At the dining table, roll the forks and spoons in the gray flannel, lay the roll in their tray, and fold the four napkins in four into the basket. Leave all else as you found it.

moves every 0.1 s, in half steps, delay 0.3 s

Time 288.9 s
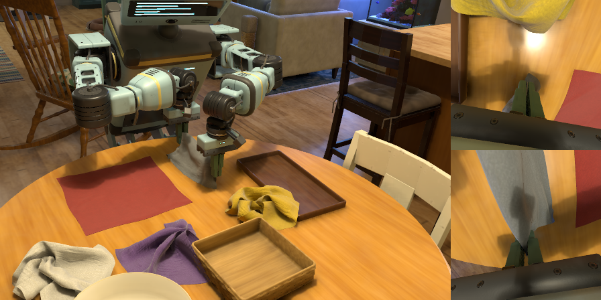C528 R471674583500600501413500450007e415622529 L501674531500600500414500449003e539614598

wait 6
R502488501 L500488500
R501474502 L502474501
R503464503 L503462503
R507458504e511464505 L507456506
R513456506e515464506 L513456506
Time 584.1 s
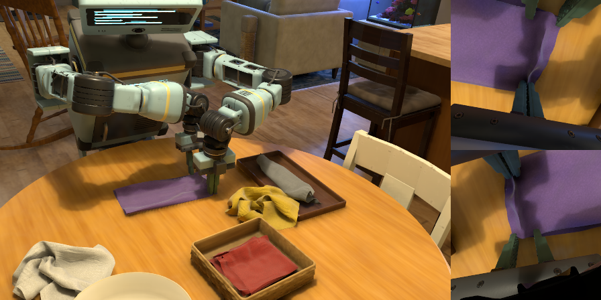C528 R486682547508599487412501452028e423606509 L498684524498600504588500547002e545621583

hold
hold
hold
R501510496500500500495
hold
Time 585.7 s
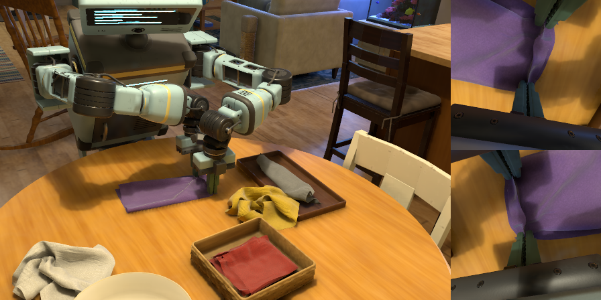C528 R486684547508599486412500452003e423607509 L498684524498600504588500547002e545621583

hold
hold
R501510498500500500504
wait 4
R499494498505502504500 L500490500
R499476498510502507500 L500472500
R501454498512500508500e490482497 L500452500e500486500
R500442500510498507500e490474497 L499440502500498500500e501464502
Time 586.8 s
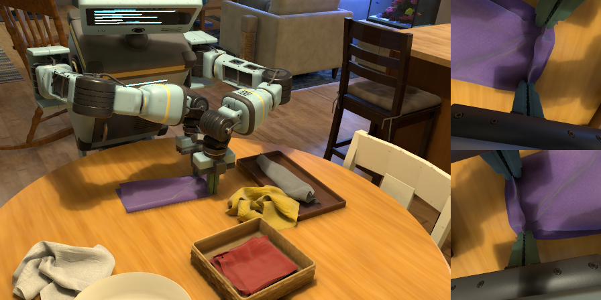C528 R486684547508599486412501452002e423607509 L498684524498600504588500547002e545621583

R497438495507492504500e485472496 L502438501500492500500
R496438493503486503500 L502436499500486500500
R494438490500482500500 L502438499500482500500
R491440489500482500500 L503440497500482500500
R487440486500482500500 L504442495502482501500
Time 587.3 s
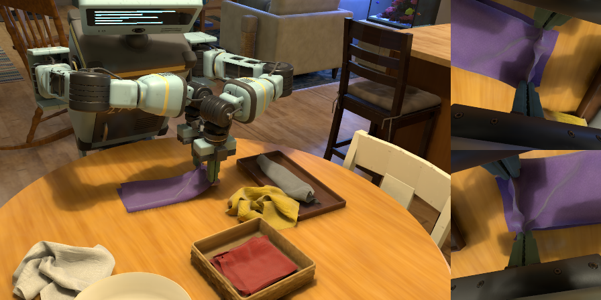C528 R486672546503600495413500451002e420602508 L498672524498600504587500550002e545614583

R488442484499482502500 L504440495502482501500
R488442484500482500500 L504442495500482500500
R486444484500482500500e476472495 L504442495500482500500e491464504
R485444479500480500500e474470497 L504444493500480500500
R486444477500476500500e476480495 L503444490500476500500
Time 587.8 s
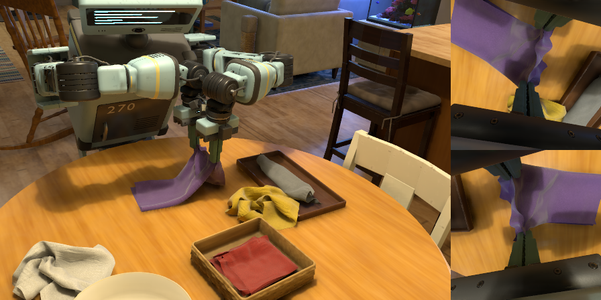C528 R484656543503600496422500437002e415596506 L499656523496600504577500563002e545607584

R487446471499474502500e479488494 L501448488500474500500
R486448467499474502500e477488494 L500448485500474500500
R485452465500474500500e475488493 L500452485500474500500
R486454463500474500500e475490493 L499454483500474500500
R486454461500474500500e477492494 L499454481500474500500
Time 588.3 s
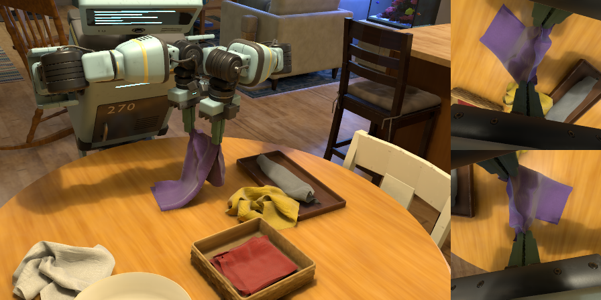C528 R480642538504600497435500424002e408590504 L500642521496600503565500576002e542598584

R489456459500474500500e478490496 L500454479500474500500
R489458457498474499500 L500458479500474500500
R490458456498472499500 L499460481500474500500
R494458455500472500500 L501460482500472500500
R496462453499470502500 L503462480498470499500
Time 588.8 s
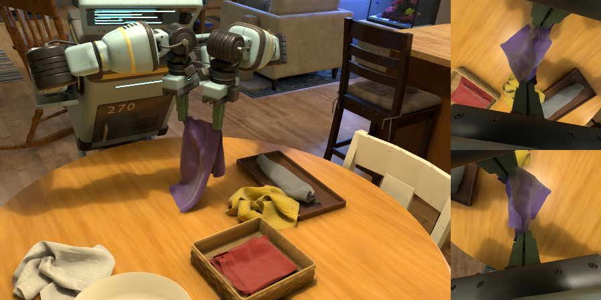C528 R476628527505600498457500409002e402587503 L500628515495600502542500591002e537591581

R499468458496470501500 L505468483496470499500
R501470461492470500500 L504470485494470498500
R503470461490470499500 L504472487492470500500
R503472459490470499500 L504472487490470499500e495478509
R505476460490470499500 L506474487490470499500
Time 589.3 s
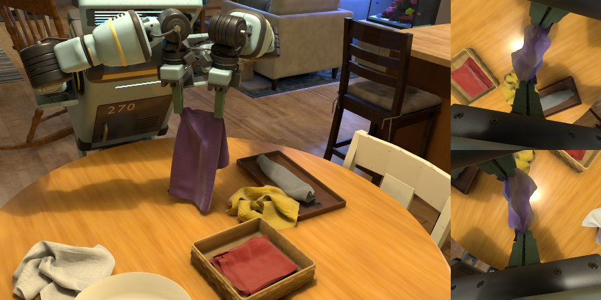C528 R475618516505600499480500402002e399586502 L501619511495600500520501598002e531586579

R507476460490470499500 L505476489492470500500
R509478459490470499500 L506480487492470500500
R510480457490470499500 L506480485492470500500
R512482458492470500500 L506484485492470500500
R516486459490470499500 L509486484490470497500
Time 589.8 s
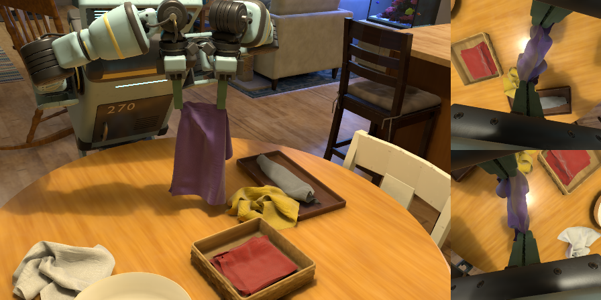C528 R476611504507599492511491401002e400584503 L502611507497600491489509599002e529582580

R523490455487472496500e510494507 L512488479487472496500
R527492447485474494500e509494507 L514492473485474494500
R530492446484478491500 L520494466485478494500
R532494447484480491500 L521496460484482491500
R529498450486484492500 L521498460486484492500e487494496
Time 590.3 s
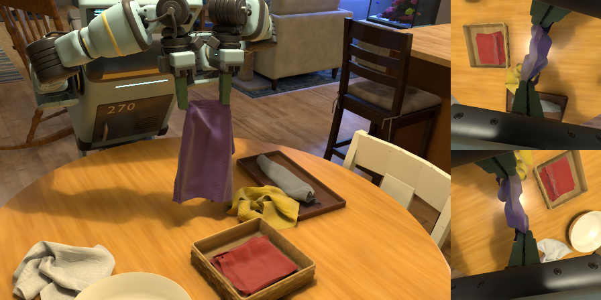C528 R480606492512598485537482409002e403583505 L504606502502598481463518591002e528579581

R524498457487488494500 L520498466487486494500
R519498468489490495500 L515496475489490495500
R514498479493492496500 L511498482493494496500
R508498488 L507500490
R501500496498500499500
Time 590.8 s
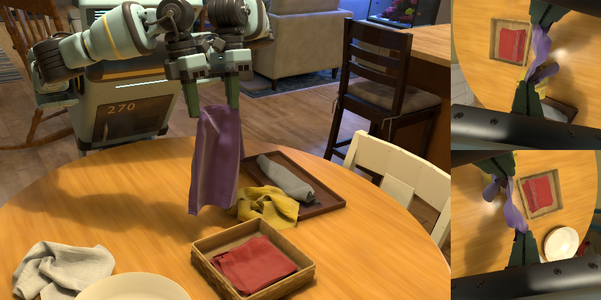C528 R488605479522595476550468420002e406584506 L510605493513594470450532580002e525578579

hold
hold
hold
hold
hold
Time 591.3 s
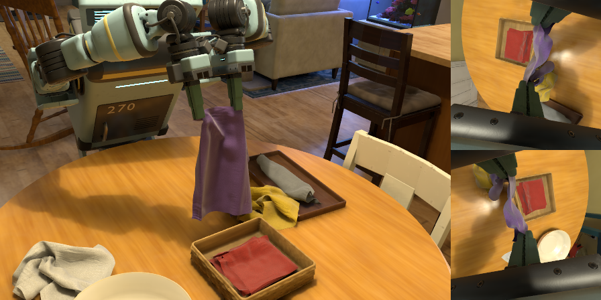C528 R490605476524593473552464423002e407584506 L511605490516593467448536578002e524578578

hold
hold
hold
hold
hold
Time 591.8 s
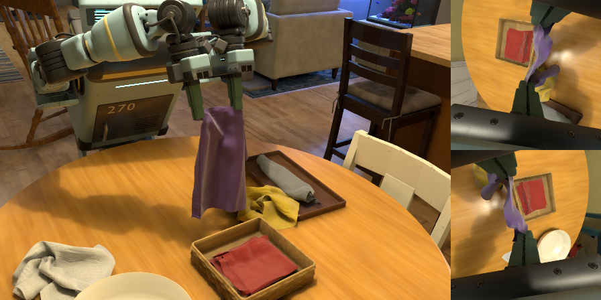C528 R490605476524593473552464423002e407584506 L511605490515593467448536578002e524578578

hold
hold
hold
hold
hold
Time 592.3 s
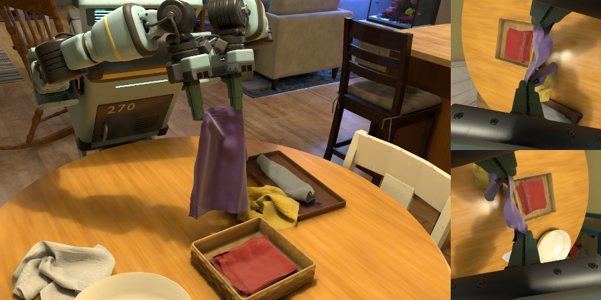C528 R490605476524593473552464422002e407584506 L511605490515593467448536578002e524578579

hold
hold
hold
hold
hold
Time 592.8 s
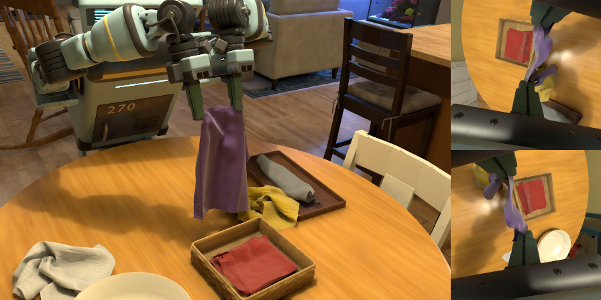C528 R490605476524593473552464422002e407584506 L511605490515593467448536578002e524578579

hold
hold
hold
hold
hold
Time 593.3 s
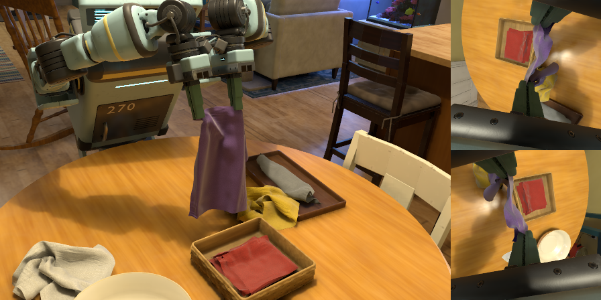C528 R490605476524593473552464422002e407584506 L511605490515593467448536578002e524578579

hold
hold
hold
hold
hold
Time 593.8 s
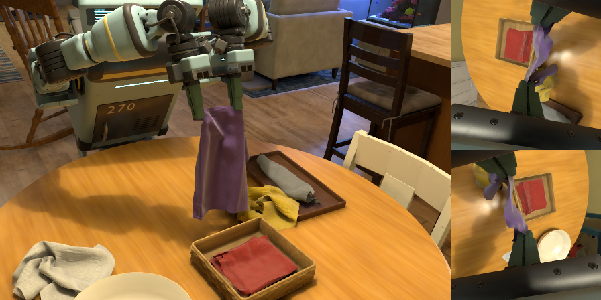C528 R490605476524593473552464423002e407584506 L511605490515593467448536578002e524578579

hold
hold
hold
hold
hold
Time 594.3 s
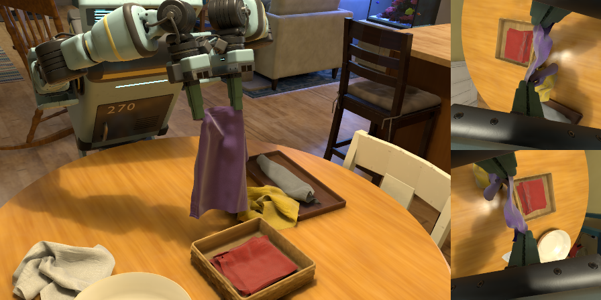C528 R490605476524593473552464423002e407584506 L511605490515593467448536578002e524578578

hold
hold
hold
hold
hold
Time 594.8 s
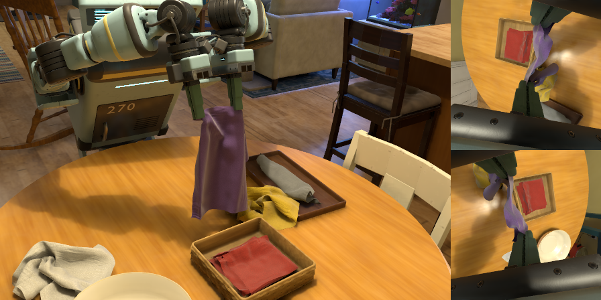C528 R490605476524593473552464423002e407584506 L511605490515593467448536578002e524578578

hold
R499500502 L497500503
R488500513506500502500 L487500515503500503500
R475502530509500505500 L477500529509500507500
R463504544514502508500 L465504542514502508500
R458508553518502511500e476496491 L459508551518502509500
R455510556519502514500e474496491 L457510557520502512500e507494510
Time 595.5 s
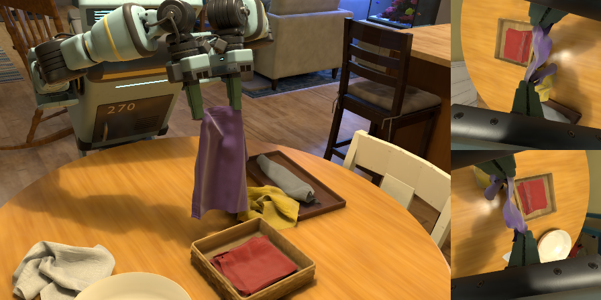C528 R489605477524594474552465422002e406584506 L510605492515594468448535578002e525578579

R455512558517502513500e474500491 L457512557520502512500
R457518557516502511500 L460516555516502511500
R460526553512502508500 L463526552512504508500
R465534550511502505500 L466534547510502507500
R469542545509502505500 L471542544509502505500
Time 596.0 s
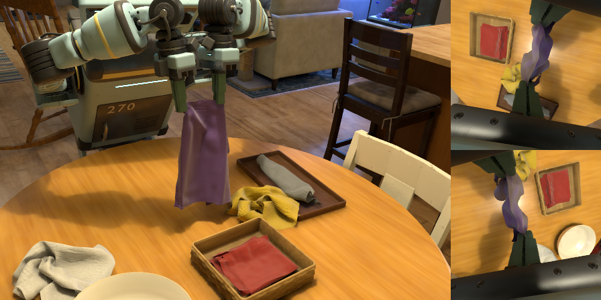C528 R479607489515598486553480418002e399584503 L501607503506598480447520582002e527577581

R472548540507502504500 L475548539507502504500e522514510
R475554539507502504500 L476554535507502504500e520514510
R476556535507502504500 L476556533507502504500
R476558533507502504500 L476556533505502504500
R476556533507502504500e482524489 L477556531505502504500
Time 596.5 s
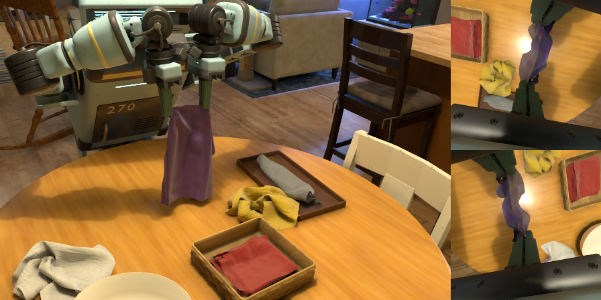C528 R468617503509599496552492415002e391590498 L491617517500600491448508585002e533580584

R474556532507502504500e482520491 L477556531507502504500
R472556527 L474556528
R471556523 L470554525
R465554519 L465554519
R462554516501500502500 L462554516e494514486
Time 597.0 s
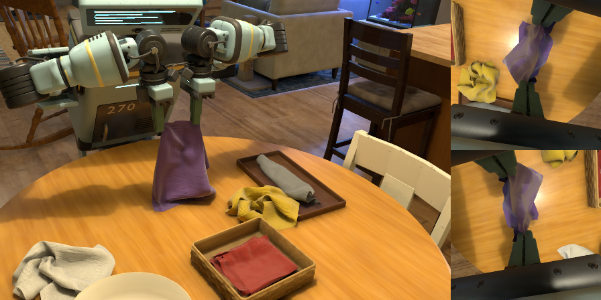C528 R462632513505600501551499414002e386597495 L484632526496600496449501586002e537586585

R461554512 L459554511e487514480
R460552508 L460554508e484516477
R457552505 L459552505e480518474
R456554502 L456552502e477520471
R455552496 L453550497e472522467
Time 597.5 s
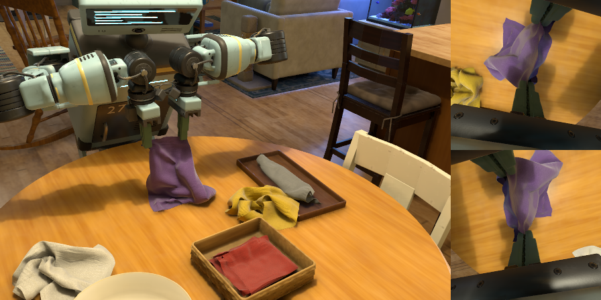C528 R452646518504600502550500414002e377605492 L475646531496600497450501586002e537591581

R454550493 L454550493e466522466
R453548491 L453548489e467522468
R451546488 L452546487e462522466
R450544484 L450544484e461522468
R451542482 L451542482e459522470
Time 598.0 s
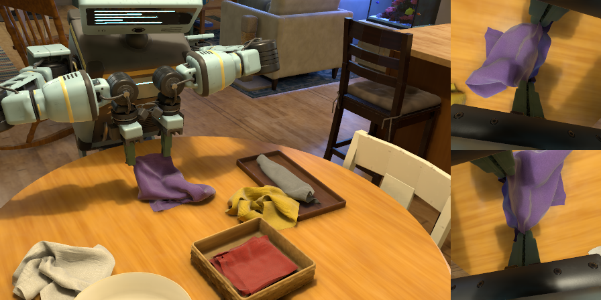C528 R441660517504600503550500414002e365613491 L463660531496600497450501586002e530596573

R450540480 L450540480e456522471
R450536478 L450538480
R456530479e447508518 L453530481
R463524483 L462524481499500502500
R470518488 L473518486
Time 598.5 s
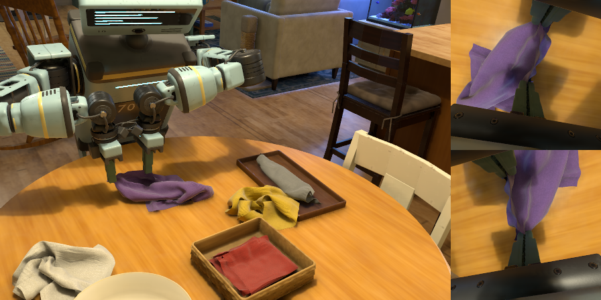C528 R427672513504600503550500414002e349619494 L450672526496600497450501586002e518602564

R478514490 L480516490
R490506493 L490506493
hold
hold
R500500500
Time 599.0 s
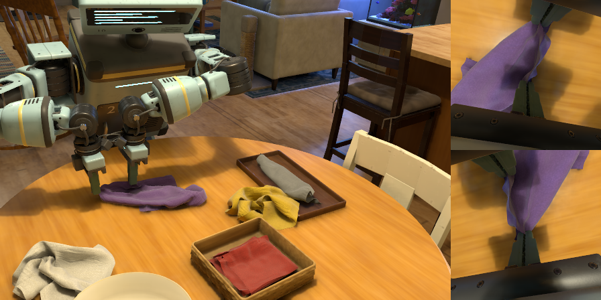C528 R418678509504600503550500414002e338621498 L441678522495600497450500586002e509607560

L500500500500500500524
hold
hold
hold
hold
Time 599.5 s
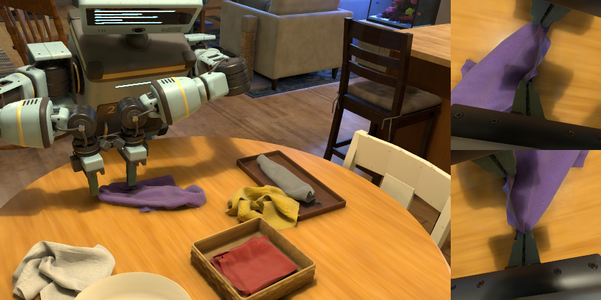C528 R417679508504600503550500414002e338622498 L440679522495600497450500586009e509607559

hold
L502484501502500499500
L503468503504500495500
L509456507504500493500
L518452509504500493500
L534458514
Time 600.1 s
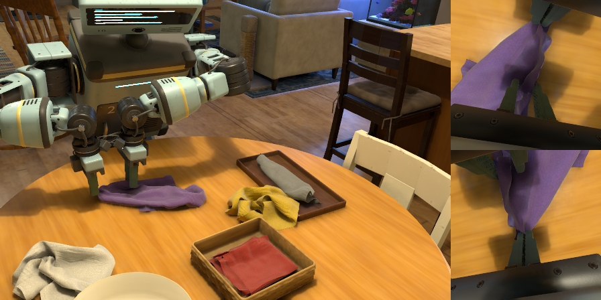C528 R417679508504600503550500414002e338622498 L440679522495600497450500586026e509606559

L545468519
L551480525e547478526
L553488525
L551496527
L549500526
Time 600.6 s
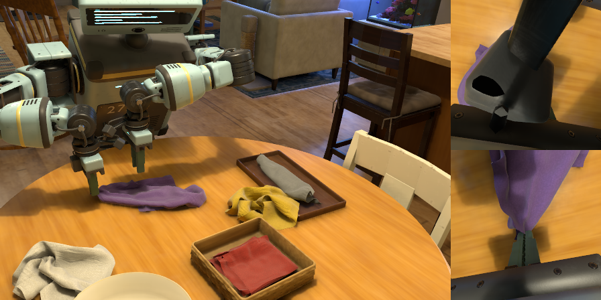C528 R417679508504600503550500414002e338622498 L447667525500600500450500586026e513600562

L542506522
L534510520
L527510516
L520508512
hold
